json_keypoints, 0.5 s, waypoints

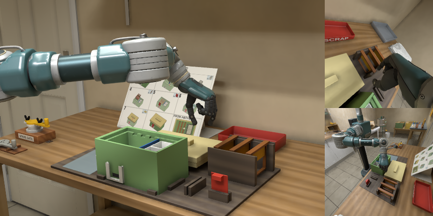R 578 -385 180, 1 -1 -100, 48 -88 1, 19, tips 15 23 124, 15 69 125, 6 44 75, -10 40 66, -22 39 59. Base. Camera -484 -1066 553, 76 60 -25, 61 -79 -4
{"arm": {"points": [576.9, -384.3, 299.5, 568.7, -368.5, 179.3, 587.2, -402.3, 179.7], "thumb": [14.9, 22.9, 124.3], "index": [15.2, 69.2, 125.3], "middle": [6.3, 43.6, 74.5], "ring": [-9.7, 39.8, 66.3], "little": [-21.8, 39.0, 59.3]}, "base": [0.0, 0.0, 0.000]}

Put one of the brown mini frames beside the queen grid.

{"arm": {"points": [622.6, -414.1, 289.5, 619.0, -395.6, 169.4, 624.2, -433.4, 169.5], "thumb": [15.3, 23.0, 124.0], "index": [14.9, 69.6, 125.3], "middle": [6.0, 43.5, 74.5], "ring": [-9.7, 39.9, 66.7], "little": [-21.2, 39.0, 59.9]}}
